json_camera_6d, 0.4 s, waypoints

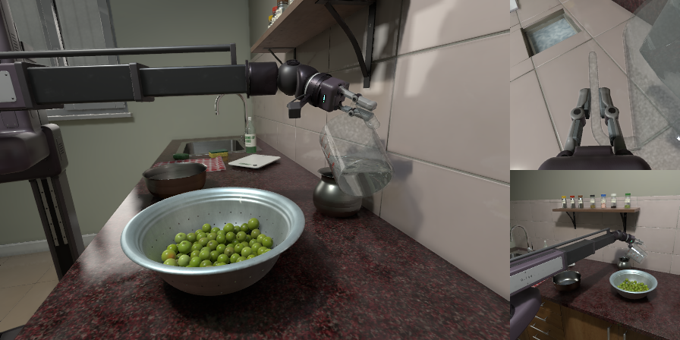R 208 -110 466, 64 52 -57, 5 71 70, 9. Camera 293, -4 -96 -27
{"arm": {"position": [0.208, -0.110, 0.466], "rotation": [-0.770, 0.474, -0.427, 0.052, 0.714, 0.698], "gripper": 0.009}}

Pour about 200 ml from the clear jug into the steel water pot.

{"arm": {"position": [0.207, -0.118, 0.471], "rotation": [-0.772, 0.452, -0.447, 0.051, 0.744, 0.666], "gripper": 0.000}}
